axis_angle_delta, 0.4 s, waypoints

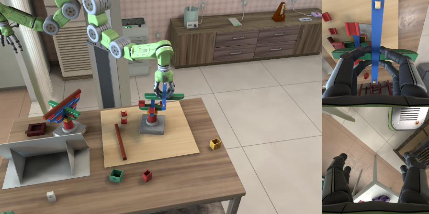R 299 -435 1017, 0 0 -100, 0 100 0, 126, tips 18 -74 147, 18 74 147, -18 74 147, -18 -74 147. L 109 653 1016, 2 4 -100, -58 81 2, 13, tips 18 15 146, 18 -14 146, -18 -14 146, -18 14 146. Base. Camera 1084 1368 1937, -61 -46 -64, -60 80 0

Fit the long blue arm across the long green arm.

right position: 0.0 -0.1 -0.1; rotation: 1.00 -0.05 0.04 0.1; index: 0.0 0.0 0.0; middle: 0.0 0.0 0.0
left position: 3.6 -4.7 -0.7; rotation: -0.42 -0.11 0.90 1.4; gripper: 0.0; thumb: 0.0 -1.9 -0.9; index: 0.1 2.8 -1.4; middle: 0.1 3.0 -1.5; ring: 0.1 -2.9 -1.5
base: 0.0 0.0 0.0
